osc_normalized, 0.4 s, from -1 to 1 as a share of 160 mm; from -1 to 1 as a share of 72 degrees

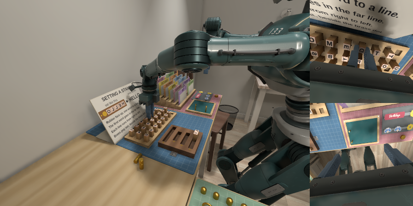R 331 -118 231, 0 0 -100, 0 -100 0, 110. L 550 137 42, 0 0 -100, -9 -100 0, 15. Base. Camera 281 717 387, 35 -84 -40, -92 -38 -1

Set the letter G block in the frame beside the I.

[0.000, 0.000, 0.000, 0.000, 0.000, 0.000, -1.00, -0.165, 0.078, 0.283, 0.000, -0.002, -0.163, 1.00, 0.000, 0.000, 0.000]
